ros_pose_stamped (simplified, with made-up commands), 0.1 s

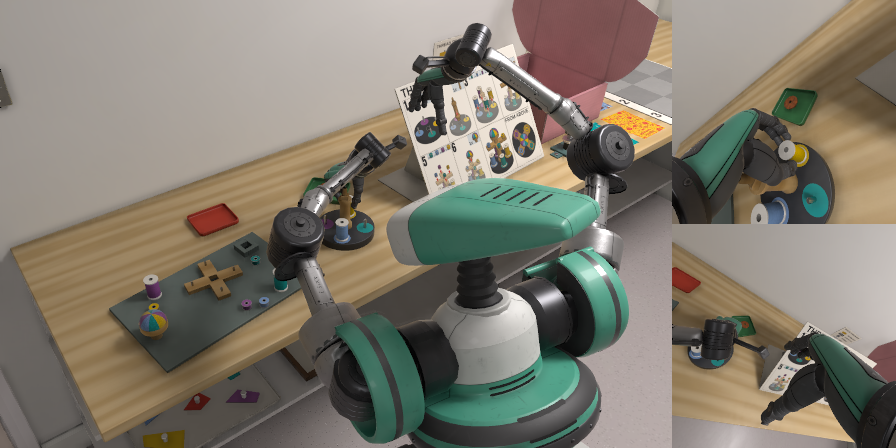R 573 -168 323, 0 0 -100, 100 0 0, 96, tips 15 -12 123, 21 106 124, 4 106 125, -13 107 122, -28 104 102. L 702 -41 66, 1 -2 -100, -97 -24 0, 31, tips 15 -24 124, 24 -70 125, 6 -69 125, -10 -43 56, -22 -42 51. Base. Camera -442 521 960, 72 -33 -61, -42 -91 -1
right_pose: {position: {x: 0.5731, y: -0.1680, z: 0.3229}, orientation: {x: -0.707, y: -0.707, z: 0.000, w: 0.000}}
right_gripper: {position: 0.0960}
right_thumb: {thumb_x: 0.0149, thumb_y: -0.0120, thumb_z: 0.1231}
right_index: {index_x: 0.0211, index_y: 0.1056, index_z: 0.1242}
right_middle: {middle_x: 0.0039, middle_y: 0.1063, middle_z: 0.1253}
right_ring: {ring_x: -0.0126, ring_y: 0.1067, ring_z: 0.1216}
right_little: {little_x: -0.0281, little_y: 0.1044, little_z: 0.1022}
left_pose: {position: {x: 0.7024, y: -0.0409, z: 0.0662}, orientation: {x: 0.787, y: -0.617, z: 0.008, w: 0.004}}
left_gripper: {position: 0.0308}
left_thumb: {thumb_x: 0.0149, thumb_y: -0.0235, thumb_z: 0.1240}
left_index: {index_x: 0.0240, index_y: -0.0700, index_z: 0.1254}
left_middle: {middle_x: 0.0059, middle_y: -0.0687, middle_z: 0.1250}
left_ring: {ring_x: -0.0100, ring_y: -0.0426, ring_z: 0.0559}
left_little: {little_x: -0.0216, little_y: -0.0415, little_z: 0.0512}
base: {forward: 0.0000, left: 0.0000, turn_left: 0.000}

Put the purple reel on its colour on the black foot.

right_pose: {position: {x: 0.5729, y: -0.1681, z: 0.3230}, orientation: {x: -0.707, y: -0.707, z: 0.000, w: 0.000}}
left_gripper: {position: 0.0339}
left_thumb: {thumb_x: 0.0148, thumb_y: -0.0221, thumb_z: 0.1240}
left_index: {index_x: 0.0240, index_y: -0.0714, index_z: 0.1254}
left_middle: {middle_x: 0.0059, middle_y: -0.0702, middle_z: 0.1250}
left_ring: {ring_x: -0.0100, ring_y: -0.0405, ring_z: 0.0606}
left_little: {little_x: -0.0212, little_y: -0.0389, little_z: 0.0553}
base: {forward: 0.0000, left: 0.0001, turn_left: 0.000}
